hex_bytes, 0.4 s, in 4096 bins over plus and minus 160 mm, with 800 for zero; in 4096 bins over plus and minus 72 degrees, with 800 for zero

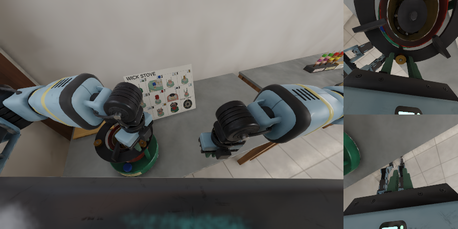R 143 417 159, -1 100 2, 100 1 5, 12. L -110 394 191, -1 100 0, 48 1 88, 35. Base. Camera 620, 0 77 64, 100 0 0

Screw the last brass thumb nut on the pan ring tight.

800800800800800800E377F87F8800803800A32D8E800800800
